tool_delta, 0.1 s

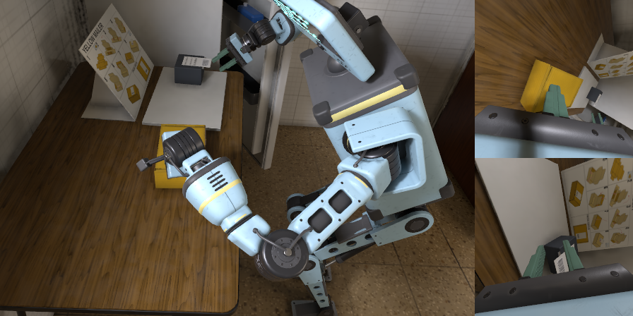R -17 691 1348, -77 64 -6, -64 -77 0, 36. L -131 693 778, -27 74 61, -21 -67 71, 0. Base. Camera 1577, 5 65 76, 100 -8 0

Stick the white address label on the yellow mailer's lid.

R441490498479497501500 L501500500
